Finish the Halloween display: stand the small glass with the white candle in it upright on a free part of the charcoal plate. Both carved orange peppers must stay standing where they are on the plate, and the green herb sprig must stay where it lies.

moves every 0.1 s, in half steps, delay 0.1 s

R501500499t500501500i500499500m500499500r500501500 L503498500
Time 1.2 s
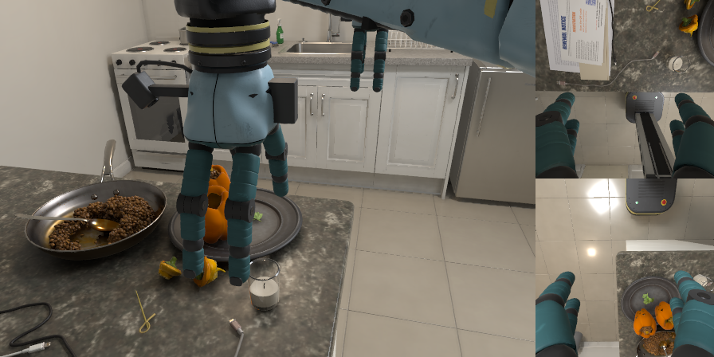C528 R546544433500600500474500403112t519434631i519566631m481566631r481434631e614501468 L495549326500600500526500596112t519566631i519434631m481434631r481566631e547506270

R493504487t500503501i500496502m500496502r500504502
R480514469500500503500t500510503i500485504m500485504r500515504
R462526445501500504500t500502501i500496501m500496501r500504501
R445538422501500507500t500512503i500481504m500481504r500519504
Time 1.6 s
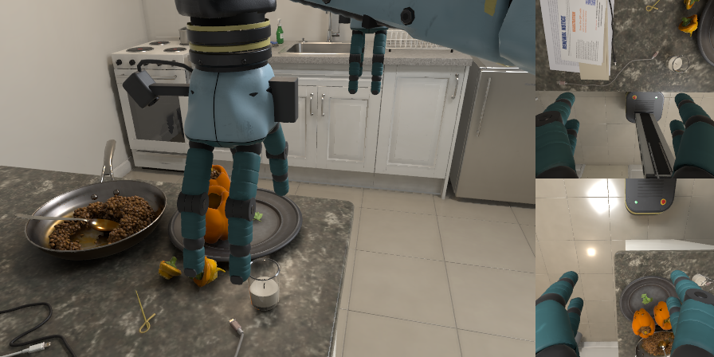C528 R544545430500600500474500404101t519441633i519557634m481557634r481443634e611501466 L495549326500600500526500596112t519566631i519434631m481434631r481566631e547506270

R431544405503500508500t500500498i500503497m500503497r500497497
R424550395t500499498i500503497m500503497r500497497
R421552392501500507500t500497497i500507496m500507496r500493496 L503500497
R423552391500500508500t500501499i500501498m500501498r500499498
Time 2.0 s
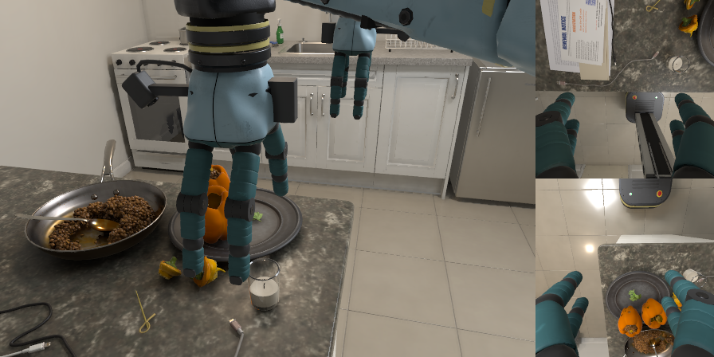C528 R533553416497600502474501404101t519441632i519558632m481558632r481442632e598500458 L495549326500600500526500596112t519566631i519434631m481434631r481566631e547506270

R423554391501500510500t500504499i500497499m500497499r500503499
R423552391501500510500t500504500i500496500m500496500r500504500
R423554391501500510500t500504500i500496500m500496500r500504500
R423552391501500510500t500505500i500495500m500495500r500505500
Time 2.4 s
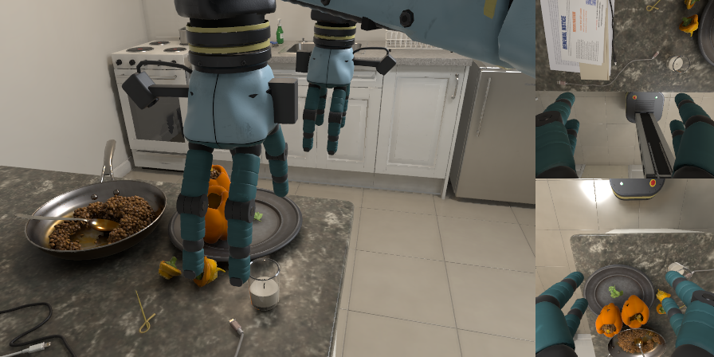C528 R521561399494600503473501404093t519445631i519555631m481555631r481445631e585503445 L495549326500600500526500596112t519566631i519434631m481434631r481566631e547506270

R423554391501500510500t500505500
R423556394501500510500t500505500i500495500m500495500r500505500
R424562395500500508500t500505500i500495500m500495500r500505500
R428568399500498511500t500505500i500495500m500495500r500505500
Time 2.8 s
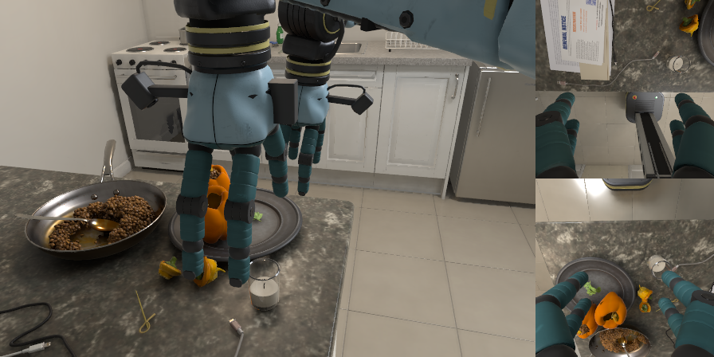C528 R509569383491599504473501404082t519451631i519549631m481549631r481451631e575508428 L495549325500600500526500596112t519566631i519434631m481434631r481566631e547506270

R435576409t500505500i500495500m500495500r500505500
R447584423500500511500t500505500i500495500m500495500r500505500
R461584443501500510500t500505500i500495500m500495500r500505500
R476578465501500510500t500504500i500495500m500495500r500505500
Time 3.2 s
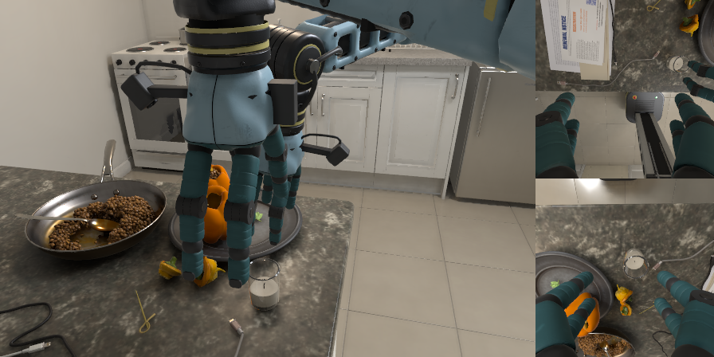C528 R499581370487599504473500404070t519457631i519544631m481544631r481456631e570518411 L495549325500600500526500596112t519566631i519434631m481434631r481566631e547506270

R489558480t500504500i500493500m500493500r500507500
R496534493501500507500t500512499i500481498m500481498r500518498
Rt500504500i500494500m500494500r500506500
R503504500t500498500i500503500m500503500r500497500
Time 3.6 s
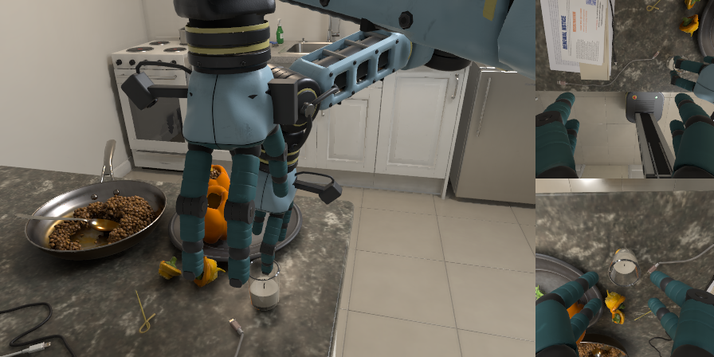C528 R497589368484599505473500404049t519466631i519531631m481531631r481468630e570522407 L495549325500600500526500596112t519566631i519434631m481434631r481566631e547506270

hold
hold
Rt500498500
hold
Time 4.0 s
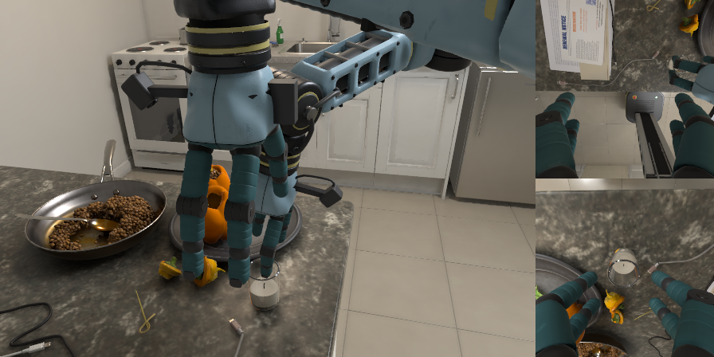C528 R497589367483598505473500404063t519460631i519540631m481540631r481460631e570522407 L495549325500600500526500596112t519566631i519434631m481434631r481566631e547506270

hold
R507498504
hold
R507498504
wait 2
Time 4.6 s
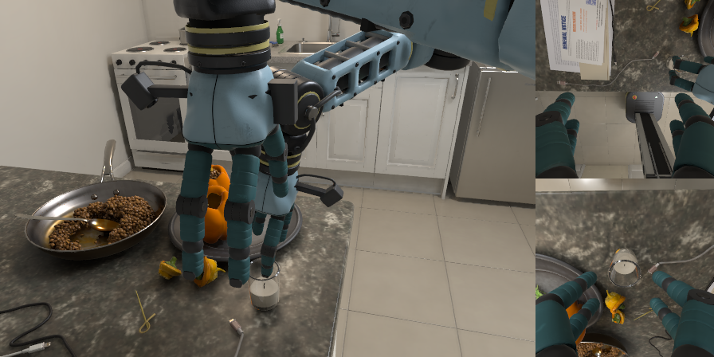C528 R498589368483598505473500404064t519460631i519540631m481540631r481460631e570522408 L495549325500600500526500596112t519566631i519434631m481434631r481566631e547506270

hold
R504516501t500503500i500497500m500497500r500503500
R504538501t500504500i500494500m500494500r500506500
R504562501t500505500i500495500m500495500r500505500
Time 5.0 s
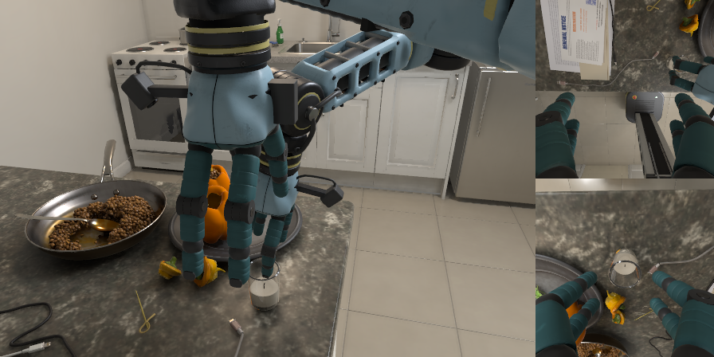C528 R498591368483598505473500404060t519462631i519538631m481538631r481462631e570523408 L495549325500600500526500596112t519566631i519434631m481434631r481566631e547506270

R501574501t500505500i500495500m500495500r500505500
R501566501t500502500i500498500m500498500r500502500
R504552501t500505499i500492499m500492499r500508499
R504534501t500505500i500495500m500495500r500505500
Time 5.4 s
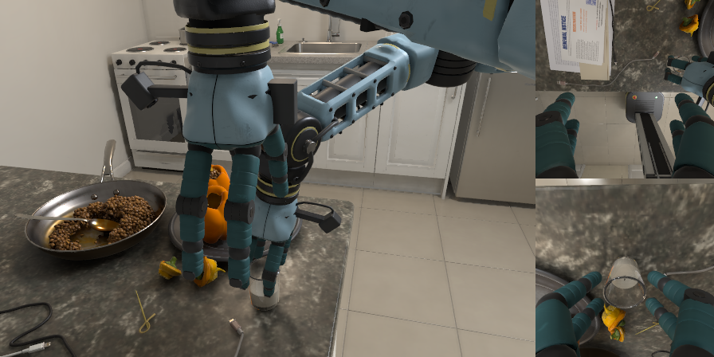C528 R497601368484599505473500404051t519466631i519533631m481533631r481467631e570529405 L495549325500600500526500596112t519566631i519434631m481434631r481566631e547506270

Rt500505500i500495500m500495500r500505500
R504508501t500504500i500495500m500495500r500504500
Rt500505500r500505500
Ri500495500m500495500
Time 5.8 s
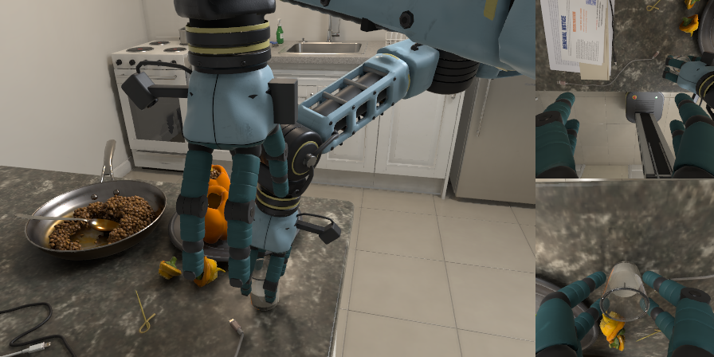C528 R497603368483598505473500404040t519472631i519528631m481528631r481472631e570530405 L495549325500600500526500596112t519566631i519434631m481434631r481566631e547506270

Rt500504500i500495500m500495500r500505500
Rt500504500r500505500
R503496503t500500501i500499500m500499500r500501500
R503488503t500504499i500492498m500492498r500508498
R504476501t500509497i500485495m500484495r500515495
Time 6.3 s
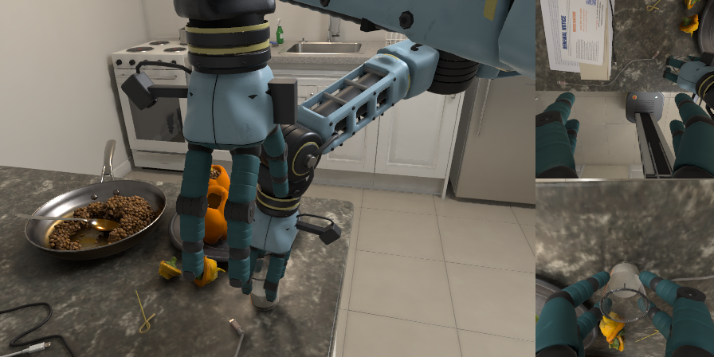C528 R497603368483598505473500404033t519475631i519525631m481525631r481475631e570530405 L495549325500600500526500596112t519566631i519434631m481434631r481566631e547506270

R504456501t500513495i500480493m500480493r500520493
R504442501t500512496
R506448503
hold
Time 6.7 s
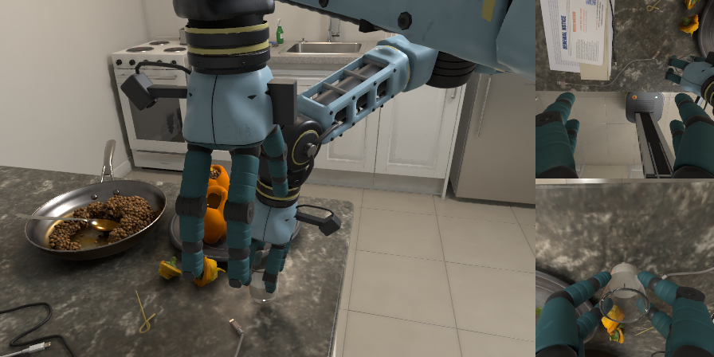C528 R497598368483598505474500404028t519478630i519522630m481522630r481477630e570526407 L495549325500600500526500596112t519566631i519434631m481434631r481566631e547506270

hold
Rt499510497
hold
hold
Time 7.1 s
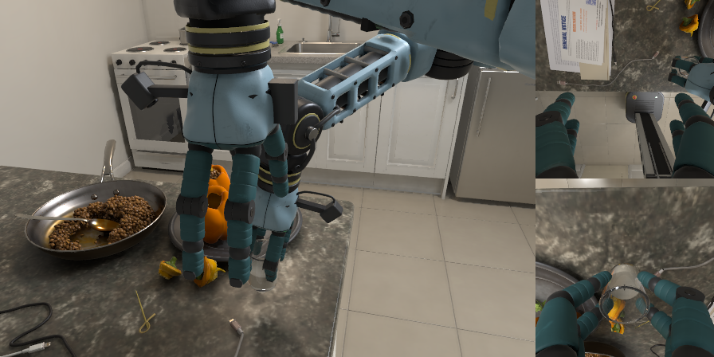C528 R497595368483598505473500404028t519478630i519522630m481522630r481477630e570525407 L495549325500600500526500596112t519566631i519434631m481434631r481566631e547506270

R504488524499500499500
R505480548
R507470578499500496500
R508466599e508470574
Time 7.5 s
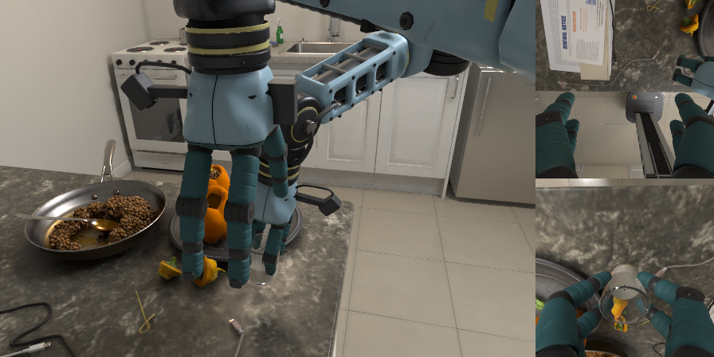C528 R498593373484599504473500404028t519478630i519522630m481522630r481477630e570524412 L495549325500600500526500596112t519566631i519434631m481434631r481566631e547506270

R508464616499500496500
R509468626499500496500
R509476632497500494500
R511486633
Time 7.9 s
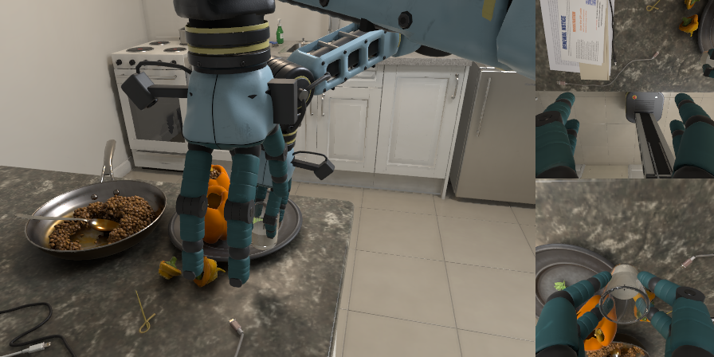C528 R498589388486599504474500404028t519478630i519522630m481522630r481477630e571520422 L495549326500600500526500596112t519566631i519434631m481434631r481566631e547506270

R509498634499500496500
R509510629500500494500
R508530610
R508550588
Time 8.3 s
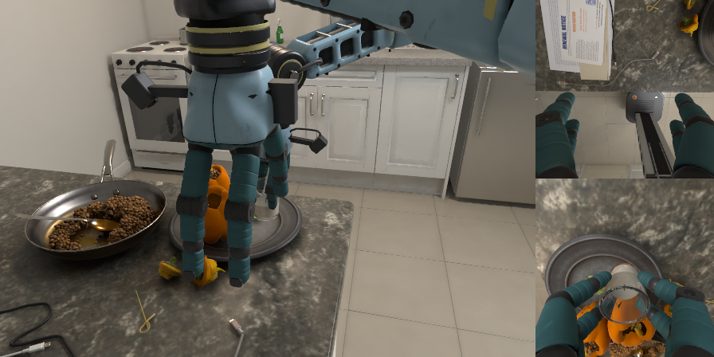C528 R499589410489599503474500403028t519478630i519522630m481522630r481477630e576520436 L495549326500600500526500596112t519566631i519434631m481434631r481566631e547506270

R507560558500500497500
R507562535
R506552523
R506540517
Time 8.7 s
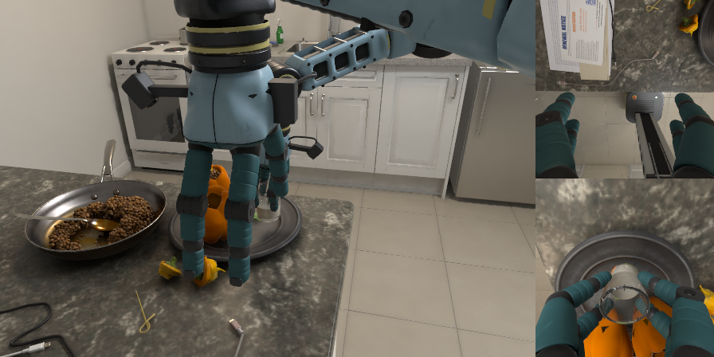C528 R499598418490599502474500403028t519478630i519522630m481522630r481477630e576525438 L495549326500600500526500596112t519566631i519434631m481434631r481566631e547506270

R507528513
R506516509
R504508504
hold
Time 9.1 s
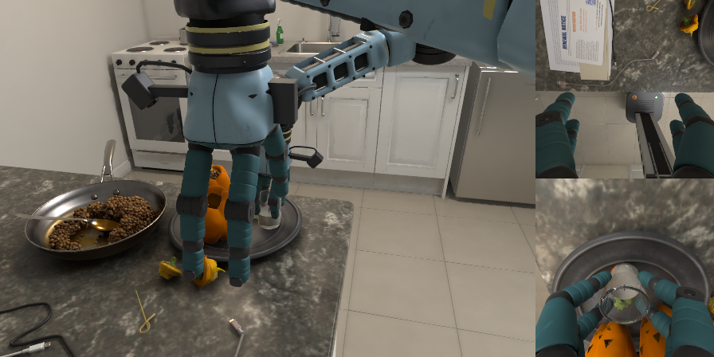C528 R499602419490599503474500403028t519478630i519522630m481522630r481477630e577527438 L495549326500600500526500596112t519566631i519434631m481434631r481566631e547506270

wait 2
Rt500505499i500491498m500491498r500509498
Rt501500500i500501500m500499500r500500501
Rt500498500i500502500m500502500r500498500
Rt500496500i500504500m500504500r500496500
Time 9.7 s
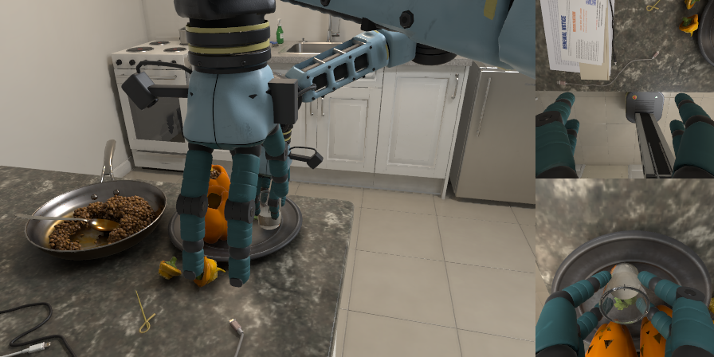C528 R499602419490599503474500403031t520477630i519524631m481523631r481476631e576527438 L495549326500600500526500596112t519566631i519434631m481434631r481566631e547506270

Rt499489500i500511500m500511500r500489500
R504498501t499496500i500503500m500503500r500497500
R504482501t499488501i500513500m500514500r500488500
R504464501t500491501m500510500r500490500
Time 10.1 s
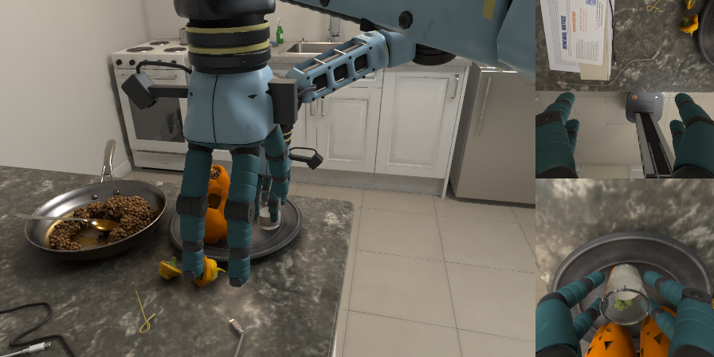C528 R499602419490599503474500403044t519470630i519530631m481530631r481470631e576527438 L495549326500600500526500596112t519566631i519434631m481434631r481566631e547506270

R503436500r500491500
R504414499t500496500i500505500
R511398500t500488500i500513500m500512500r500488500
R523388500
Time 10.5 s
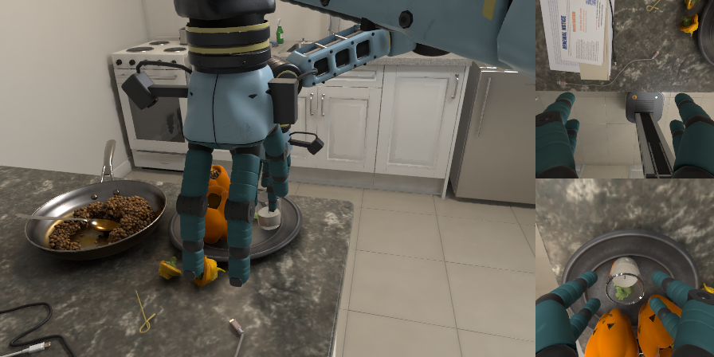C528 R500591419490599503474500403066t519459631i519541631m481541631r481459631e578521440 L495549326500600500526500596112t519566631i519434631m481434631r481566631e547506270

R542390497m500510500r500490500
R558396496
R566412496i500502500
R564430496e539454537
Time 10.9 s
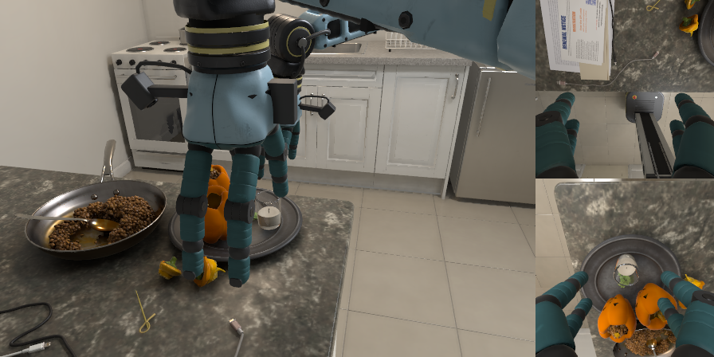C528 R506576419489599503474500403084t519450631i519550631m481550631r481450631e583512447 L495549326500600500526500596112t519566631i519434631m481434631r481566631e547506270

R548454497
hold
hold
hold
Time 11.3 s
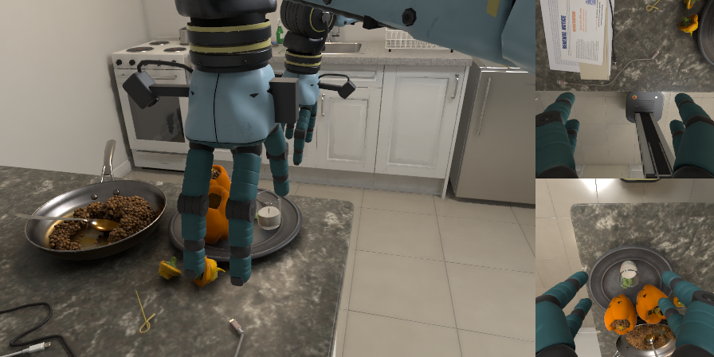C528 R512570418489599503474500403085t519450631i519551631m481550631r481450631e587508450 L495549326500600500526500596112t519566631i519434631m481434631r481566631e547506270

hold
hold
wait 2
R503500497
hold
